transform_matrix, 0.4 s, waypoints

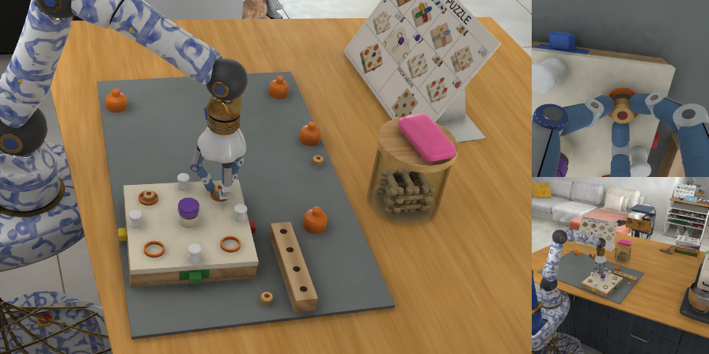R 414 -222 78, 0 1 -100, 86 -51 0, 19, tips 0 -16 146, 16 9 147, -16 9 146. Base. Camera 13 -1401 1152, 30 71 -64, 94 -32 9
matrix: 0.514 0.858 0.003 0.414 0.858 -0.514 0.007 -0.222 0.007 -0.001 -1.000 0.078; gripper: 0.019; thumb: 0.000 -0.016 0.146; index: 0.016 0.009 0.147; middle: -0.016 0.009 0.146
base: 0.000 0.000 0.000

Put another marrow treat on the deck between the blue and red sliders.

matrix: 0.519 0.855 0.003 0.414 0.855 -0.519 0.001 -0.220 0.002 0.002 -1.000 0.076; gripper: 0.024; thumb: 0.000 -0.019 0.147; index: 0.018 0.011 0.147; middle: -0.018 0.010 0.146
